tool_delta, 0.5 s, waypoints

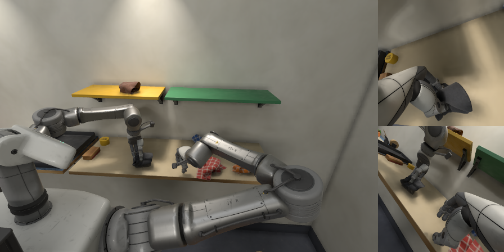R -27 553 743, -9 95 29, -30 -31 90, 38, tips 14 24 134, 25 78 136, 6 78 135, -11 79 131. L -242 579 839, 19 89 -41, 36 -45 -81, 12, tips 15 -32 135, 25 -60 136, 6 -60 136, -11 -53 132. Base. Camera 622, 1 42 91, 100 -2 0

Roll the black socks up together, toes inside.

R500500500500500500499t500501500i500500500m500500500 L500492506494500500488t501493498i499504499m500503498r500500500 B500500500
